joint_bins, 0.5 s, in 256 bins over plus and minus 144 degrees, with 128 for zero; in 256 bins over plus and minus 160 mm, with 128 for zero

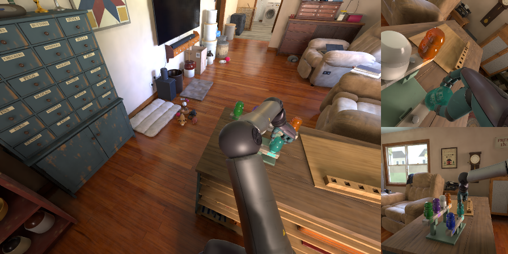R joints -38 56 -56 70 9 61 75, 662 -15 164, 1 1 -100, 23 -97 -1, 40, tips 16 18 124, 24 73 125, 7 74 125, -10 43 56, -22 41 51. Torso joints 624. Base. Camera 18 189 734, 66 30 -69, 41 -91 0

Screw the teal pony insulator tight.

129 130 127 124 130 134 133 132 126 101 135 130 143 131 128 145 132 128 128 128 128 128 128 128 128 128 128
